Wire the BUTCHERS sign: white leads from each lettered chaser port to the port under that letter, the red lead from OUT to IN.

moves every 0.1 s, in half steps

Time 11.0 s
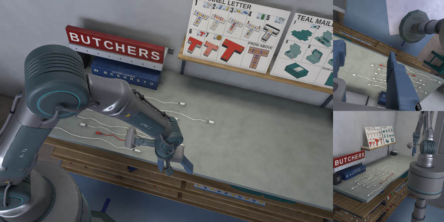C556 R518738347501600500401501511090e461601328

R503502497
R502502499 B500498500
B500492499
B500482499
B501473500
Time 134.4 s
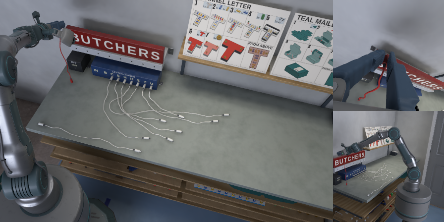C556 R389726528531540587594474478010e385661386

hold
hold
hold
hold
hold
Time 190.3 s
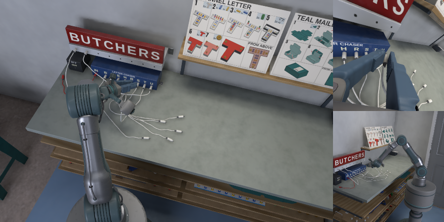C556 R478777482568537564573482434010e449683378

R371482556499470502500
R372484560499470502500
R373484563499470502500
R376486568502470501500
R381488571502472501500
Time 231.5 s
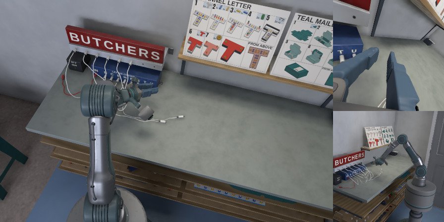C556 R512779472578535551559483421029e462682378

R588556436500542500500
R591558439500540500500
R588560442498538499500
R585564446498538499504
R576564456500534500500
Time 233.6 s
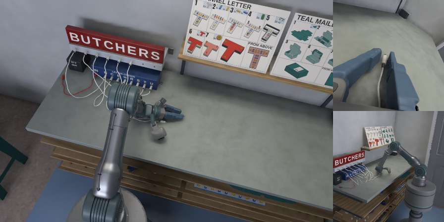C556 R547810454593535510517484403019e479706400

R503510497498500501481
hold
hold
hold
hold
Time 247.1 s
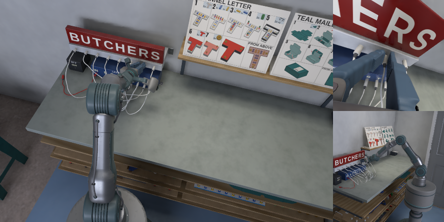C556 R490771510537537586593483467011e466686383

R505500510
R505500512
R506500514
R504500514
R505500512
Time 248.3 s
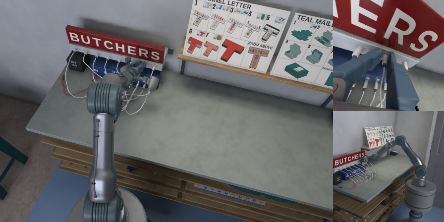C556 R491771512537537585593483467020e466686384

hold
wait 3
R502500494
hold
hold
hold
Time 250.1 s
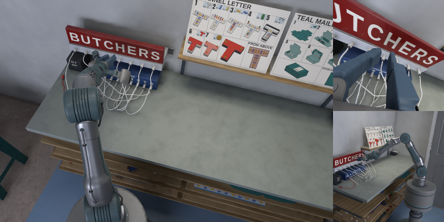C556 R449754504527536589596483478020e452677370

R359482504502484501500
R358488506500484500500
R357494510500482500500
R355500511502482501503
R357508512502482501500
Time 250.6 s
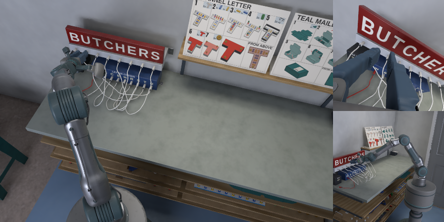C556 R413752507514536592598483492023e440681371

R357516512502482501500
R361526511500482500500
R363538512500482500500
R371554514502484501500
R381572515501484502500
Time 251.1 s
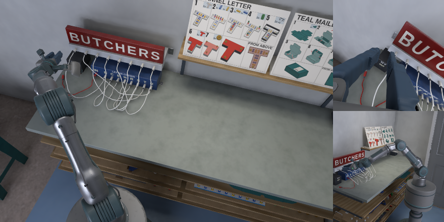C556 R378761511502535593598482505023e425692378

R400594512501484502500
R424610511502484501500
R453624509502486501500
R479624508502488501500
R500610506500490500500
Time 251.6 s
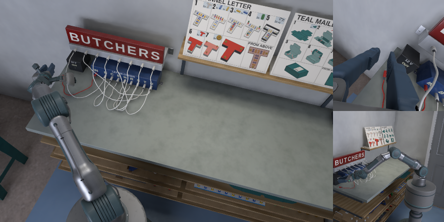C556 R363789514491535593597483516023e414711388

R512592503500492500503
R524568497
R534550491
R541526489
R540516491
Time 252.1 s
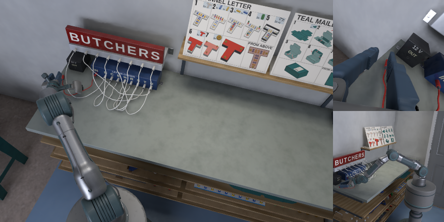C556 R370803513488535593597483518026e415717392

R529506492
R519502493
hold
R507500498
hold
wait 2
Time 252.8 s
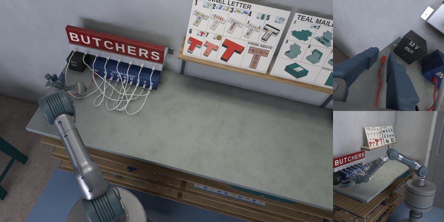C556 R373803512488535593597483519026e417715393

R502512513500506500494
R502524528500512500500
R502532528
R502526513
R503518503
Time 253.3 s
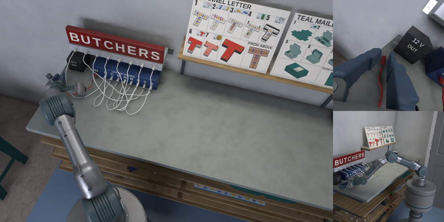C556 R373808517494535593598483513020e415723395

R500512500
R502508499
hold
R503506497
hold
hold
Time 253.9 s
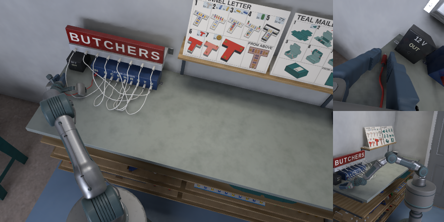C556 R373809518493535593598483513019e415724396

R503506497500500500481
hold
hold
hold
hold
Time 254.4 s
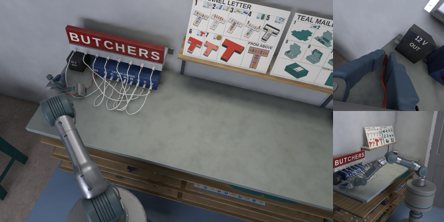C556 R373810518493535594598483513011e415724396

hold
R507480492500502500500
R510462486500506500500
R520450483500516500500
R530462484498528499500
R541482489498536499500
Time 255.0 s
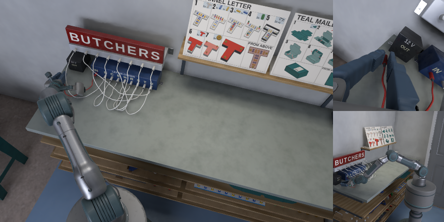C556 R376803515503535594598483504010e414719393

R545496497498540499500
R543510511498540499500
R536512521498536499500
R527516529498528499500
R519512528500518500500
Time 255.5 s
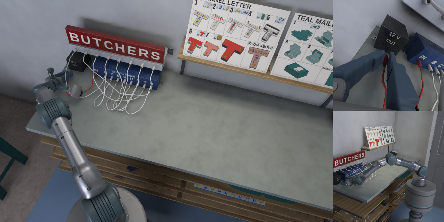C556 R385804519531537587595482474010e410729395

R511508518
hold
hold
hold
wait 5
R502498499
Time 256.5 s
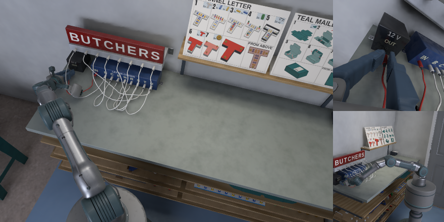C556 R387805521534537586594483470010e410733397

hold
hold
hold
R506498508500502500500
R509496517
R511496520502502501500
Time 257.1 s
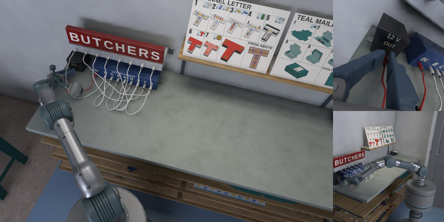C556 R387805523535537586594482470010e410735398

R508496515
R505498510
R504500507
R502500507
R504500507
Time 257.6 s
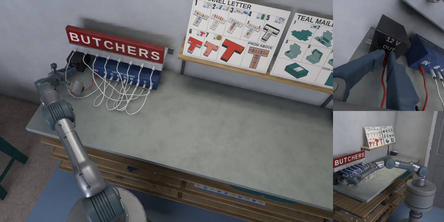C556 R388804527535537586594483469010e411737399

R503498509
R505498510
R507498512
R508498515
R509500517502500501500
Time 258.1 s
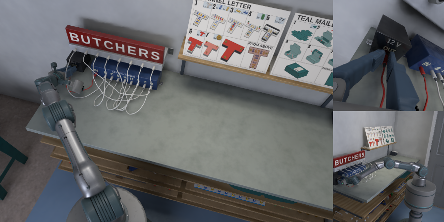C556 R388804528535538586594482469010e411739399

R509500519
hold
hold
hold
R509498513
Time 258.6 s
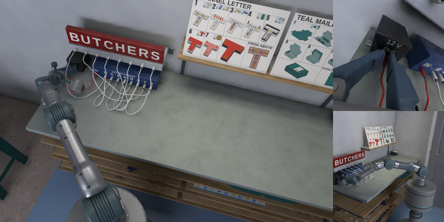C556 R388804529535538586594482469010e411740400

hold
R508498509
R506498500
R506498495502500501510
R506498495502500501509
hold
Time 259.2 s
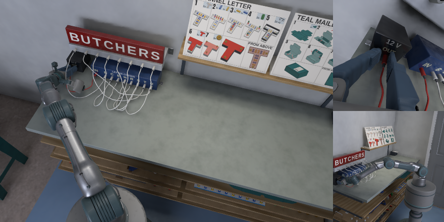C556 R389804529535537586594483470020e412739400

hold
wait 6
R501500496
hold
hold
R498490485
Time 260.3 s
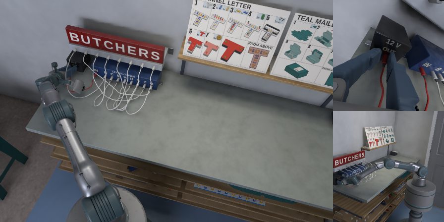C556 R388804528535537586594483469020e411739400

R494482471
R484470454
R478468439500502500511
R466460423
R459456413
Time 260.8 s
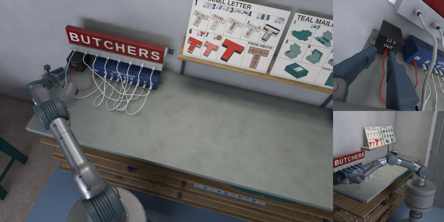C556 R382797515535537586594483469031e409727393

R455448412
R457442419
R463438435
R471440450
R484462470
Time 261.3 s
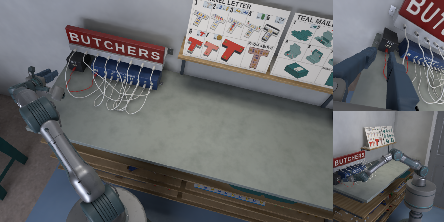C556 R373782498535537586594483469031e405712382

R494484486
hold
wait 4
R504500499
hold
hold
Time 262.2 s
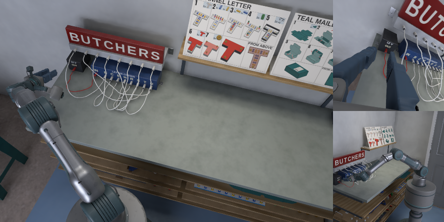C556 R372782498536537586593483469031e405711381

hold
hold
hold
hold
hold
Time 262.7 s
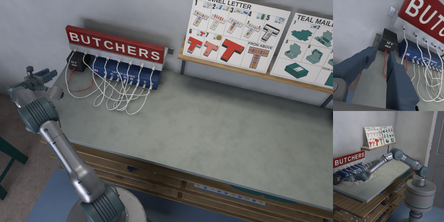C556 R372782498536537586593483469031e405711381

hold
hold
hold
hold
hold
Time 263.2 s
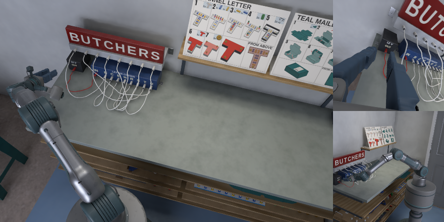C556 R372782498536537586593483469031e405711381

done
